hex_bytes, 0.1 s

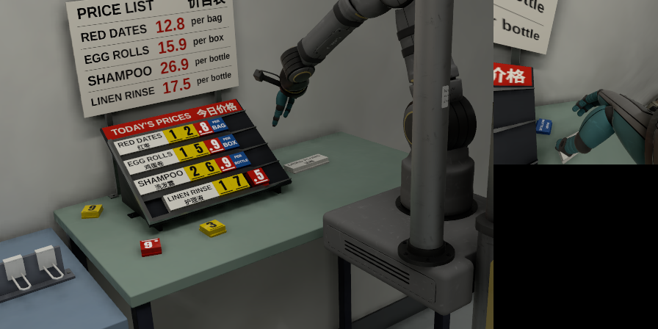R 52 421 1487, -34 91 22, 33 -10 94, 54, tips 13 6 104, 17 72 106, 3 73 105. Base. Camera 574, -2 34 94, 100 7 0

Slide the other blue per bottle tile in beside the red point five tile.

7FD82183981D771615535800800800800800800800800800800800800
